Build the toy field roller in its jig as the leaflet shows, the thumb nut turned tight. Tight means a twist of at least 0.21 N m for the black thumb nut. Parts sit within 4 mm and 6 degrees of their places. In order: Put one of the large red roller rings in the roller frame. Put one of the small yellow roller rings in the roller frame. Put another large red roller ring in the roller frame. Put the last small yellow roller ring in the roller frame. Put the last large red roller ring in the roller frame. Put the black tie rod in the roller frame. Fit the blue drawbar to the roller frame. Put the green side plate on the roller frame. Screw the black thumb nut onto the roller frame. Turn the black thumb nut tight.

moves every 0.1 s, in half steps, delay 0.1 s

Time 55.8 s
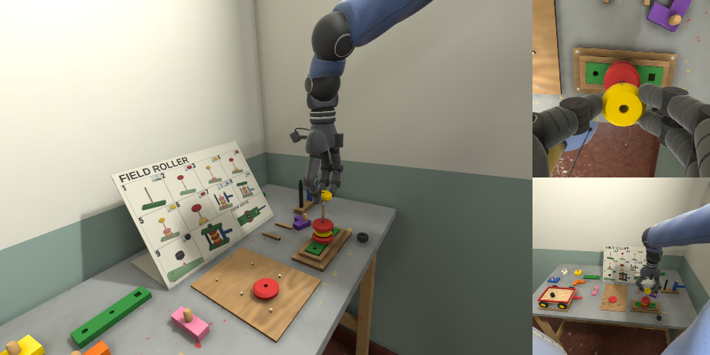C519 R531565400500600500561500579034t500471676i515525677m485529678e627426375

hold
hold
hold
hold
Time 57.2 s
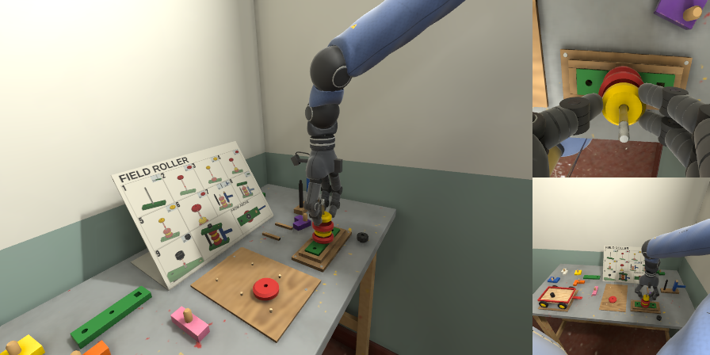C519 R531581400500600500561500579034t500471676i515525677m485529678e623434381

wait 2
R499500499
Rt500514495i500491497m500487496
Rt500505499i500497499m500496499
R500498497t500499500i500499500m500501500
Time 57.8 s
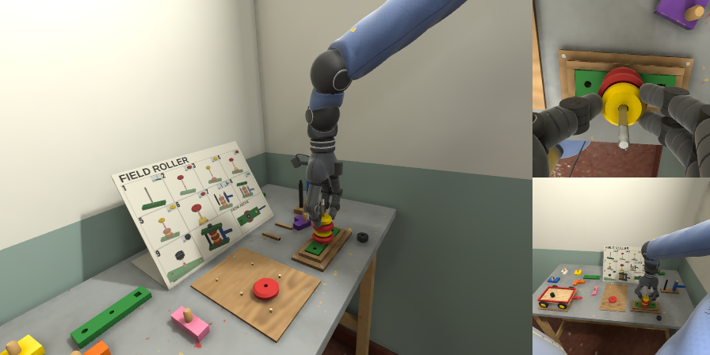C519 R531582400500600500561500579036t500470676i515527677m485529677e623435382

Rt500498500i500501500m500502500
R500494497t500498500i500502500m500504500
R497472497t500497500i500504500m500504500
R497446497t500488500i500514500m500512500
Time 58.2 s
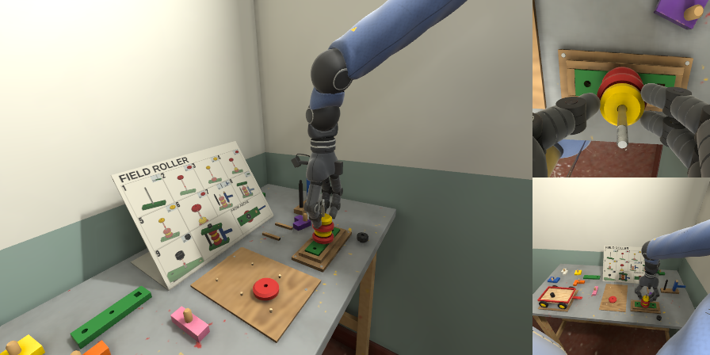C519 R531581400500600500561500579042t500467677i515529678m485532678e623435382

R497424497t500487500i500517500m500511500
R494418492t500490500i500512500
R481430480499508499500t500496500i500505500
R466450466499518499500e481480485
